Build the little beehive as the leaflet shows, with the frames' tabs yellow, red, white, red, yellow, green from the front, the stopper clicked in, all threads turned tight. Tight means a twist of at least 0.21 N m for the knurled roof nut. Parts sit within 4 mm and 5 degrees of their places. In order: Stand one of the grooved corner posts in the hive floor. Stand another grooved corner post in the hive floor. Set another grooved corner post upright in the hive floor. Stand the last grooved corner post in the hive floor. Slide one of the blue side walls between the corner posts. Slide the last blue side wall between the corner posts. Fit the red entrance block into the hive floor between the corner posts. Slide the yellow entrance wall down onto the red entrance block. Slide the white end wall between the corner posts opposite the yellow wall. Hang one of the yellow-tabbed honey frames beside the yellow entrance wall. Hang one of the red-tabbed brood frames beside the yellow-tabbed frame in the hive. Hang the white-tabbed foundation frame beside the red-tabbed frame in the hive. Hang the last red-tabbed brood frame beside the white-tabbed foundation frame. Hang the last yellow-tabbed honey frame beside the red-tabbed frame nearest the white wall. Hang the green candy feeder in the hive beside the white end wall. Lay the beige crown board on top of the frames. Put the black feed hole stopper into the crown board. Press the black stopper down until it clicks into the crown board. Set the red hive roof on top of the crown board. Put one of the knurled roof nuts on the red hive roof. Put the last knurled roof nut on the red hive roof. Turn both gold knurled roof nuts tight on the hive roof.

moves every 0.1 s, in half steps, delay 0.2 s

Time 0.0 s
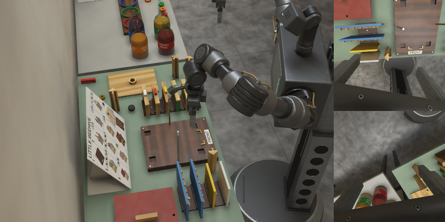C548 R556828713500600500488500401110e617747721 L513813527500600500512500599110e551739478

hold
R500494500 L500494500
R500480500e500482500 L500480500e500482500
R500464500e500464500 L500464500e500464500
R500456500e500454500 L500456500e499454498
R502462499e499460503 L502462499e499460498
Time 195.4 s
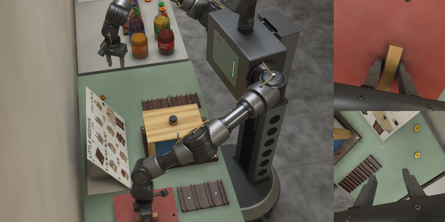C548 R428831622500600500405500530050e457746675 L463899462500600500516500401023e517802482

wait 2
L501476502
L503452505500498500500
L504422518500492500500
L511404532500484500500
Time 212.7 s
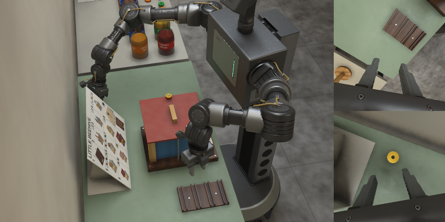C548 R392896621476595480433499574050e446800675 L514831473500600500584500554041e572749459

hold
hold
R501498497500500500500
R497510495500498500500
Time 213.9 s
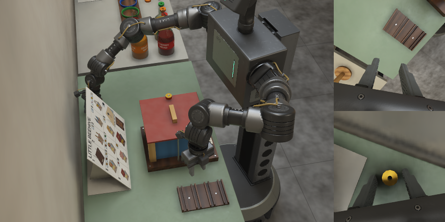C548 R384908617475594477432500573050e446811664 L514831473500600500584500554041e572749459

R500500500500500500460
R500500500500500500460
R500500500500500500460
R500500500500500500460
R500500500500500500468
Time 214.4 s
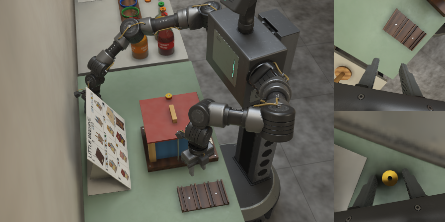C548 R384909617475594477432500573039e446811663 L514831473500600500584500554041e572749459

hold
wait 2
R501476502
R501448502
R500418500
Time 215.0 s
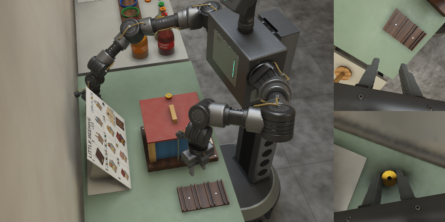C548 R384909617475594477432500573028e446811663 L514831473500600500584500554041e572749459

R502402499
R500390500
R500388500
R505388497
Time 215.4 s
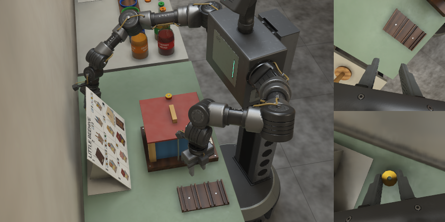C548 R385891617475594477432500573028e445797670 L514831473500600500584500554041e572749459

R511388495502498499500e504424518
R519392493502496499500e507424514
R527392491502496499500
R539398485499494498500
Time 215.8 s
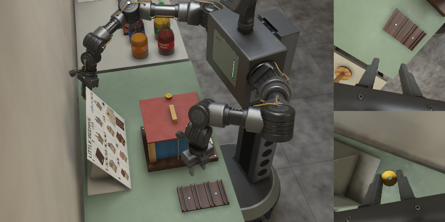C548 R386868616475594477431500573028e446782674 L514831473500600500584500554041e572749459

R550406480499492498500
R567424474501488497500
R583448466502486499500
R597474457502484499500
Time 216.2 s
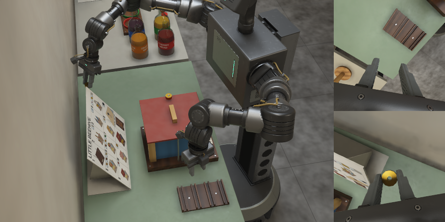C548 R393850614476594476429500570028e447773677 L514831473500600500584500554041e572749459

R601492453501484497500
R602500450501482497500e502486486
R601500446501482497500
R600500444501482497500
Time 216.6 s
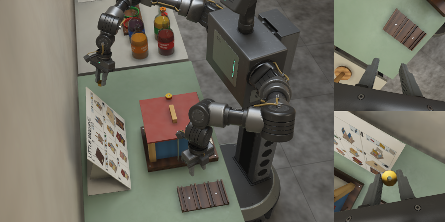C548 R412843606479594475422499562028e449767679 L514831473500600500584500554041e572749459

R598500441499482498500
R597502439500482500500
R596502437500482500500
R594500436499484498500
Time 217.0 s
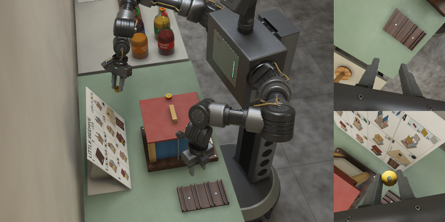C548 R434843593484595472414500551028e449764670 L514831473500600500584500554041e572749459

R591500435499484498500e505484428
R592500433499482498500
R588498430500482500500
R587498428500482500500
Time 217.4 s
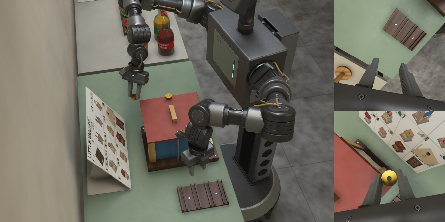C548 R451843582487595471409500542028e449763660 L514831473500600500584500554041e572749459

R586498425500484500500
R583500424497484499500
R580500423497482499500
R578500422497482499500e537494411
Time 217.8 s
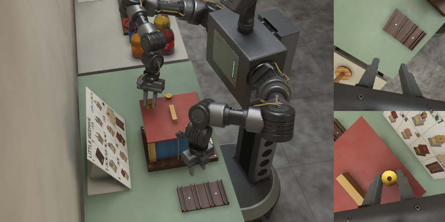C548 R469843567490595470405500530028e452761641 L514831473500600500584500554041e572749459

R577500420498484501500e541494411
R574500419498484501500e543500414
R570502424498484501500e544506421
R551508440498488501500
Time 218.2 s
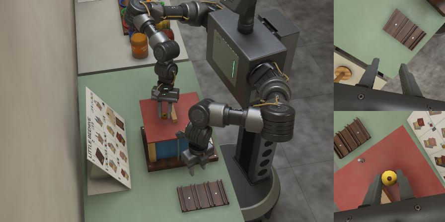C548 R488843549494594467401500517028e462760618 L514831473500600500584500554041e572749459

R533514462497492499500
R514510482
R503504496
hold
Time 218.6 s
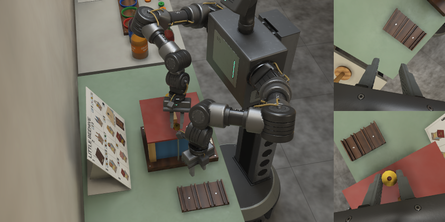C548 R497846537497594466400500509028e467763609 L514831473500600500584500554041e572749459

hold
R501508502501500502500
R501518502
R500522500
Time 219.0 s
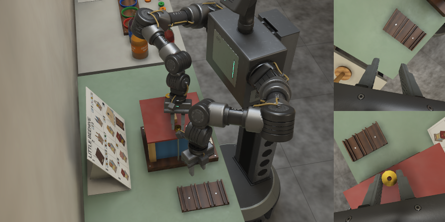C548 R497846537497594466400501509028e466763609 L514831473500600500584500554041e572749459

R500520500
R501518502
R501518502
R500516500
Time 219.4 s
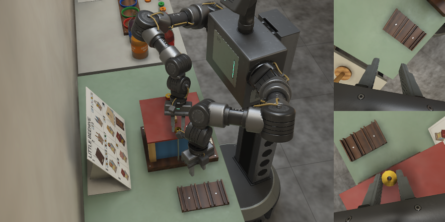C548 R497850537497594466400500509028e466765608 L514831473500600500584500554041e572749459

R500516500
R500510500
hold
hold
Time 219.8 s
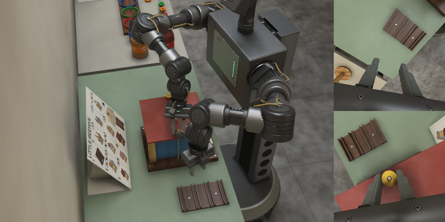C548 R497853537497594466400500509028e466768607 L514831473500600500584500554041e572749459

R501504502500500500514
hold
hold
hold
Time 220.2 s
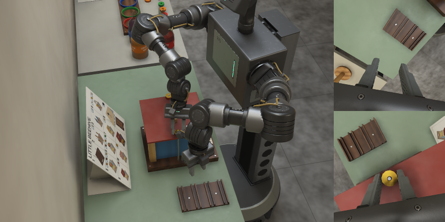C548 R497854537497594466400500509042e466768607 L514831473500600500584500554041e572749459

R498486501
R499464503501498502500
R498452514502490504500
R497456530505478506500
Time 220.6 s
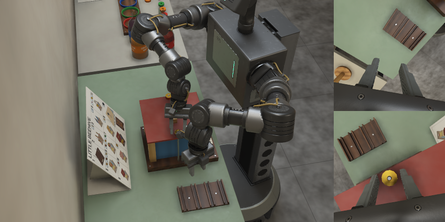C548 R497852537497594466400500509042e466768607 L514831473500600500584500554041e572749459

R492470544509468509500
R492484546510464511500
R492492546510464511500
R492496546510464511500
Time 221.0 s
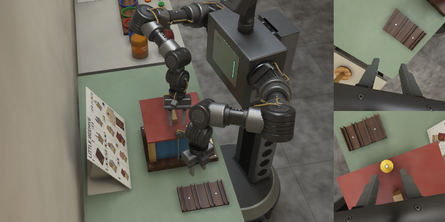C548 R496844545497595470401493489042e465759613 L514831473500600500584500554041e572749459

R492498548511464508500 L497502512500502500500
R493500550511462508500 L493506535
R491498549511462508500e494480525 L484512563500504500500
R491500549510462506500e495480527 L478516587500506500500
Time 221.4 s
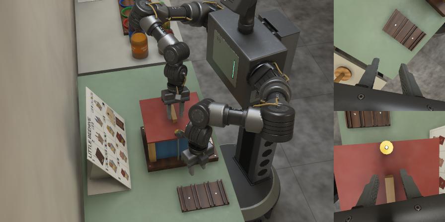C548 R495844553498597476407489466042e464757617 L514832475500600500585500553041e572749459

R492500548510464506500 L473520600500506500500
R492500548510462506500 L472520607500506500500
R492500546510462506500 L474520606500506500500e422486540
R492502548509462505500 L474520606501506502500e419486549
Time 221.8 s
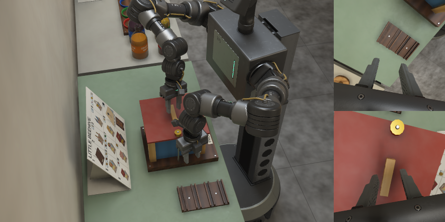C548 R493843564498598482422487439042e462752624 L508836495500600500587500550041e557747465

R492500548509464505500 L472522607501506502500e416490552
R492500548509464505500 L472520607502506499500e415496557
R492502546509462505500 L473520604502506499500e415500564
R492502546510462502500 L474520602502506499500e420504568
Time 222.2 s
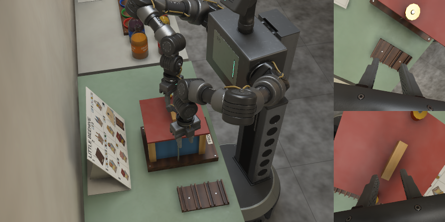C548 R491844573499599487439489422042e461751628 L503840515500600499589500546041e544745472

R492502548510462502500 L479518588501506502500e434504561
R492500548510462502500 L482514569
R494500547509464500500 L490506543501502502500
R494500543509464500500
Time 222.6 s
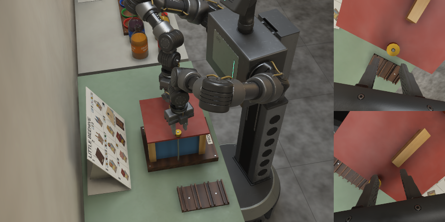C548 R490844583499600493463494407042e460749633 L498844534500600499590500543041e528745486

R494500538507468501500 L499500503
R494500529506476499500
R496500520504486500500
hold
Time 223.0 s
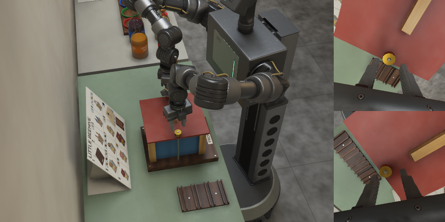C548 R488844592500600499488499401042e458748640 L497844538500600500591500542041e524746490

R501500502500498500500
hold
hold
R500514500 L500512500
R500526500 L500526500
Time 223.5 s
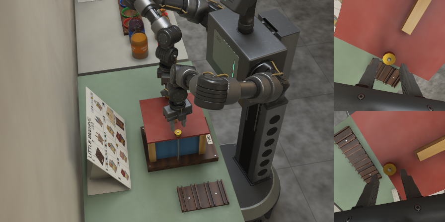C548 R488844593500600500491500400042e458748640 L497844538500600500591500542041e524746490

R498534501 L500534500
R499534498 L500534500
R500532500 L500532500
R501528502 L503528501
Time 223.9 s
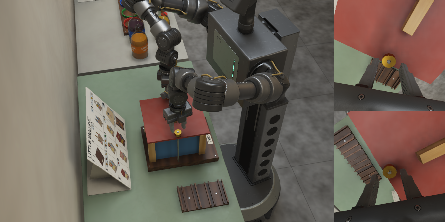C548 R488850593500600500491500400042e456753638 L497849538500600500591500542041e521750490

R501518502 L501518502
hold
L500500500
hold
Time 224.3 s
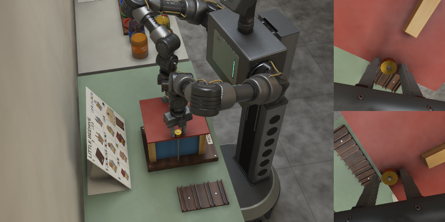C548 R488854593500600500491500400042e455757637 L497854538500600500591500542041e519754490

R500498500500500500460 L502500499500500500460
R500498500500500500460 L500500500
R500500500500500500460
R500500500500500500469
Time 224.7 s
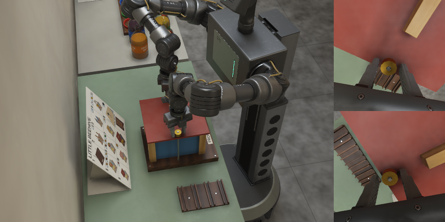C548 R488854593500600500491500400031e455757637 L497854538500600500591500542030e519754490

R501500502500508500500 L501500502500508500500
R501500502500546500500e504494498 L501500502499542498500e502494504
R501500502500586500500 L501500502499580498500
R500500500500608500500 L501500502500600500500
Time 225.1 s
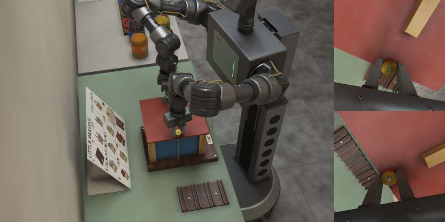C548 R488854593500600500479500402028e455756637 L497854538500600500595500532028e519753490

R500500500500614500500 L500500500502606499500e501494502
R500500500500616500500 L500500500500606500500
R500500500500616500500e501498497 L500500500500606500500
R500500500500616500500 L500500500500608500500
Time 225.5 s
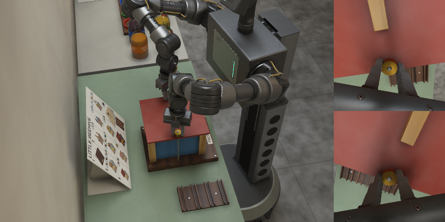C548 R488854593500600500416500446028e455757637 L497854538500600500592500461028e520752491

R500500500500614500500 L501500502500606500500
R500500500500616500500 L501500502500606500500e501492506
R500500500500616500500 L501500502500606500500
R500500500500614500500e500498500 L501500502500606500500
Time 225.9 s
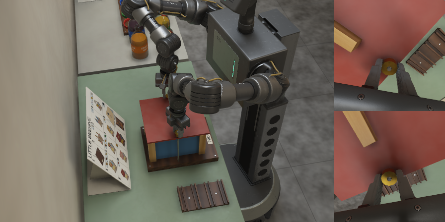C548 R488854593500600500403500525028e455757636 L497854538500600500540500408028e520751491

R498500501500616500500 L501500502500606500500
R498500501500616500500 L501500502500606500500
R498500501499614498500e499500503 L501500502500606500500e501492506
R498500501499614498500 L501500502500608500500
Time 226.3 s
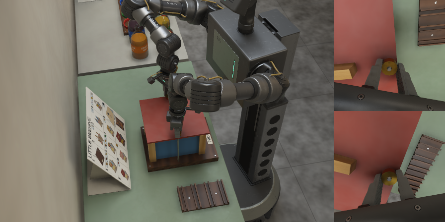C548 R488854593500600500452500587028e455757636 L497854538500600500467500406028e520751492

R498500501500614500500 L501500502500606500500
R498500501500616500500 L501500502500606500500
R498500501500616500500e501500502 L501500502500606500500e501492506
R498500501500614500500 L501500502500606500500
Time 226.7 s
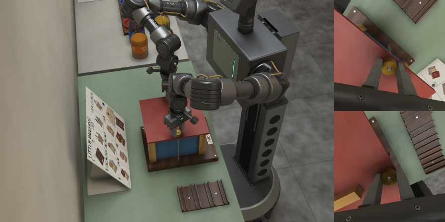C548 R488854593500600500531500595028e455758637 L497855538500600500411500455028e520750492

R498500501500616500500 L501500502500606500500
R498500501500618500500e500500500 L501500502500606500500
R499500503500608500500 L501500502500600500500
R499500503500568500500 L501500502500564500500
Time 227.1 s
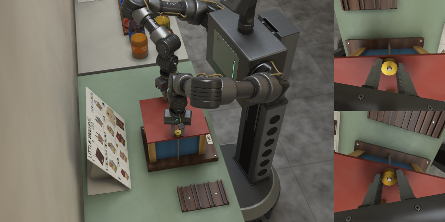C548 R488854593500600500590500543028e455758637 L497855538500600500404500527028e520749493

R499500503500528500500 L501500502500526500500
hold
hold
R499500503500500500514 L501500502500498500514
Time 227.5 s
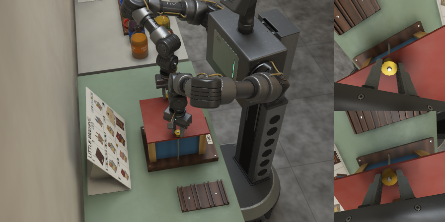C548 R488854593500600500599500513028e455758637 L497855538500600500416500554028e520749493

Le502494504
hold
L500498500500500500500
R500500500500492500500 L500498500500492500500
